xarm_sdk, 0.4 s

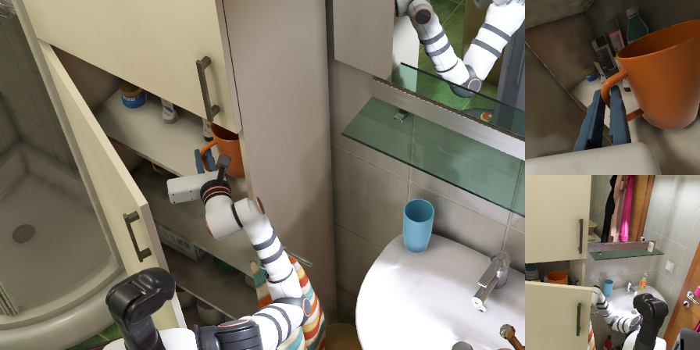R 557 -170 1156, 100 6 -5, 6 -100 -8, 13. Camera -756 -215 2631, 64 -4 -77, -16 -98 -9
arm.set_servo_cartesian([557.0, -169.9, 1156.0, -122.4, -84.8, -54.2])
arm.set_gripper_position(117)

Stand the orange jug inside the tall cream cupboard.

arm.set_servo_cartesian([557.0, -170.2, 1156.6, -122.3, -84.9, -54.3])
arm.set_gripper_position(278)
